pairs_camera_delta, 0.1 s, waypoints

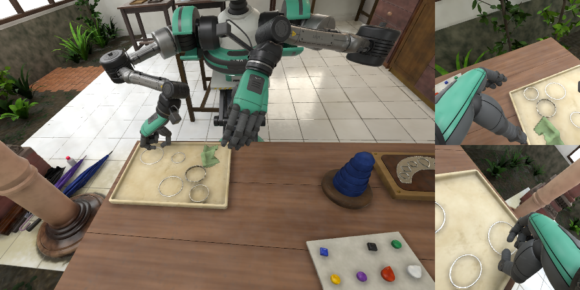R -203 11 699, 8 71 70, -97 23 -12, 5, tips 17 32 106, 18 62 107, 6 43 74, -10 40 66, -21 39 59. L 28 -48 493, -33 62 71, 10 -72 69, 96, tips 15 12 123, 21 -106 124, 4 -106 125, -12 -107 122, -28 -104 102. Base. Camera 515, -9 -71 -70

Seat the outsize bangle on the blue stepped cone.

R: position x=+6 y=+8 z=+10 grip=-1 thumb thumb_x=+0 thumb_y=-1 thumb_z=+0 index index_x=-1 index_y=+1 index_z=+0 middle middle_x=+0 middle_y=+0 middle_z=+1 ring ring_x=+0 ring_y=+0 ring_z=+1 little little_x=+0 little_y=+0 little_z=+0 | L: position x=+0 y=+0 z=+1 thumb thumb_x=+0 thumb_y=-1 thumb_z=+0 index index_x=+0 index_y=+1 index_z=+0 middle middle_x=+0 middle_y=+0 middle_z=+0 ring ring_x=+0 ring_y=+0 ring_z=+0 little little_x=+0 little_y=+0 little_z=+0 | base forward=+0 left=+0 turn_left=+0.0
